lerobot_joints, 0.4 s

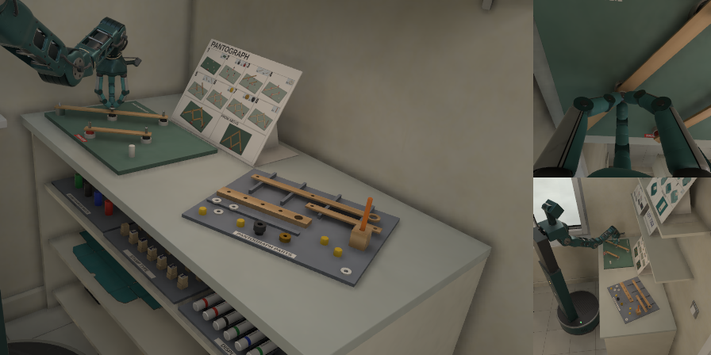R joints -2 47 59 18 -71 152, 676 51 850, 0 0 -100, -87 -49 0, 7, tips 0 -10 152, 11 6 152, -10 6 152. Torso joints 611. Base. Camera -748 -718 1393, 89 16 -43, 23 -97 12
{"j1.pos": -1.8, "j2.pos": 47.3, "j3.pos": 59.3, "j4.pos": 18.2, "j5.pos": -71.0, "j6.pos": 152.3, "grip.pos": 4, "thumb_x.pos": 0.0, "thumb_y.pos": -10.3, "thumb_z.pos": 152.1, "index_x.pos": 10.9, "index_y.pos": 6.3, "index_z.pos": 152.1, "middle_x.pos": -10.3, "middle_y.pos": 5.9, "middle_z.pos": 152.4, "t1.pos": 611.1, "forward.pos": 0.0, "left.pos": 0.0, "turn_left.pos": 0.0}

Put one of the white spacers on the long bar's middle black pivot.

{"j1.pos": -1.7, "j2.pos": 47.0, "j3.pos": 57.7, "j4.pos": 18.4, "j5.pos": -69.2, "j6.pos": 151.7, "grip.pos": 0, "thumb_x.pos": 0.0, "thumb_y.pos": -6.6, "thumb_z.pos": 150.7, "index_x.pos": 7.0, "index_y.pos": 3.9, "index_z.pos": 149.5, "middle_x.pos": -6.2, "middle_y.pos": 3.3, "middle_z.pos": 149.9, "t1.pos": 611.1, "forward.pos": -0.3, "left.pos": 0.0, "turn_left.pos": 0.0}
